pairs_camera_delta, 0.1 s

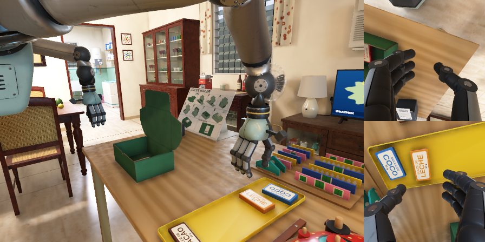R 211 130 610, 3 97 25, -89 14 -44, 67, tips 0 -43 145, 23 41 146, 0 41 146, -23 41 146. L -415 7 1006, 11 97 19, -74 -5 67, 34, tips 0 26 145, 23 -25 147, 0 -25 147, -23 -25 147. Base. Camera 411, -4 -97 -25

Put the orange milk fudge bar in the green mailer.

R: position x=+15 y=+29 z=+3 rotation rx=-0.1 ry=-2.4 rz=-1.0 grip=+1 thumb thumb_x=+0 thumb_y=+0 thumb_z=+0 index index_x=+0 index_y=+0 index_z=+0 middle middle_x=+0 middle_y=+0 middle_z=+0 ring ring_x=+0 ring_y=+1 ring_z=+0 | L: position x=+0 y=+0 z=+0 rotation rx=-0.1 ry=+0.0 rz=+0.0 grip=-1 thumb thumb_x=+0 thumb_y=+0 thumb_z=+0 index index_x=+0 index_y=+0 index_z=+0 middle middle_x=+0 middle_y=+1 middle_z=+0 ring ring_x=+0 ring_y=+1 ring_z=+0 | base forward=+0 left=+0 turn_left=+0.0
